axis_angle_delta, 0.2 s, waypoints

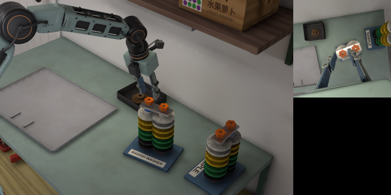R 674 -108 273, 28 4 -96, 14 -99 0, 46. Base. Camera -165 -939 1116, 57 57 -59, 71 -70 0

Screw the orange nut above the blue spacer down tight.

position: 0.0 0.0 -0.2; rotation: 0.00 0.00 1.00 2.2
base: 0.0 0.0 0.0
